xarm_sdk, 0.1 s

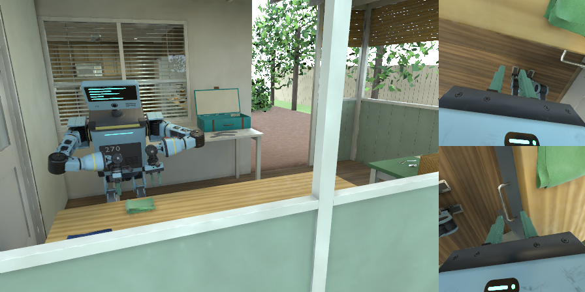R 372 -34 823, 40 1 -92, 92 0 40, 36. L 359 192 854, 9 7 -99, -1 -100 -7, 30. Base. Camera 2086 32 1547, -91 31 -26, 32 95 -2
right.set_servo_cartesian([371.7, -33.8, 822.7, 156.2, -0.5, 90.0])
right.set_gripper_position(275)
left.set_servo_cartesian([358.8, 192.2, 854.1, -176.0, -5.3, -0.7])
left.set_gripper_position(231)
base.move(0.0, 0.0, 0.0)

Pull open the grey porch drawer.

right.set_servo_cartesian([369.6, -35.9, 804.1, 152.7, -0.3, 90.3])
left.set_servo_cartesian([358.7, 192.2, 853.7, -176.0, -5.2, -0.7])
base.move(0.1, 0.0, 0.0)
